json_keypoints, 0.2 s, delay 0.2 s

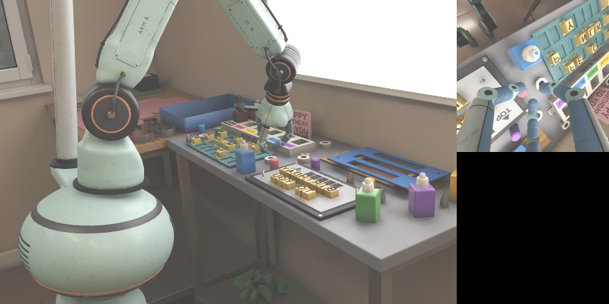R 382 11 74, 5 43 -90, 87 43 26, 26, tips 0 -23 145, 18 10 145, -17 10 145. Base. Camera -303 -1029 471, 45 84 -31, 86 -50 -9
{"arm": {"points": [376.0, -40.8, 182.1, 362.2, 1.2, 68.2, 402.1, 21.1, 80.0], "thumb": [0.0, -22.6, 145.5], "index": [18.0, 10.3, 145.1], "middle": [-17.0, 10.0, 144.7]}, "base": [0.0, 0.0, 0.000]}

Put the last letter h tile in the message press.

{"arm": {"points": [387.0, 56.2, 192.1, 369.0, 96.1, 77.3, 414.9, 119.0, 90.3], "thumb": [0.0, -24.2, 146.5], "index": [21.4, 12.1, 146.7], "middle": [-21.1, 12.0, 146.6]}, "base": [-0.1, 0.0, 0.000]}
